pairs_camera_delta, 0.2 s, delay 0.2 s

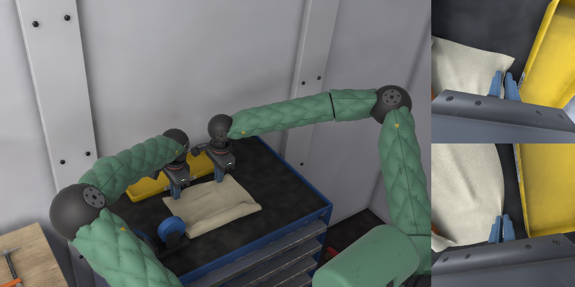R 10 115 1676, -4 78 62, -52 -55 66, 4. L -130 162 1608, -4 78 62, -52 -55 66, 10. Base. Camera 1148, 4 -78 -62

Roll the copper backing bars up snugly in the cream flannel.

R: position x=+1 y=+1 z=+0 rotation rx=+0.0 ry=+0.0 rz=+0.1 grip=-4 | L: position x=+0 y=+1 z=-1 rotation rx=+0.0 ry=-0.1 rz=+0.1 grip=-10 | base forward=+0 left=+0 turn_left=+0.0
